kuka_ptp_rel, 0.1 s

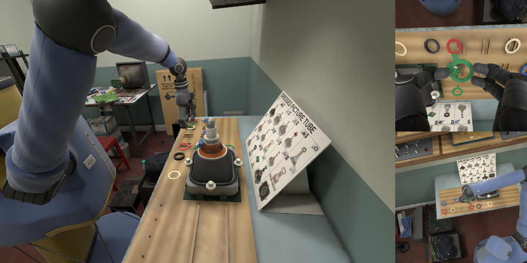R joints 143 19 -112 113 -68 41 116, 613 15 135, 6 -1 -100, 39 92 1, 45, tips 0 -35 159, 15 32 160, -15 32 160. Torso joints 329. Base. Camera 546 -787 522, 12 87 -48, 98 -18 -8

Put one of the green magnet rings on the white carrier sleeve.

PTP_REL {A1 1.58, A2 1.48, A3 -0.40, A4 0.50, A5 -1.51, A6 -0.07, A7 -0.32}
GRIP(29.6)
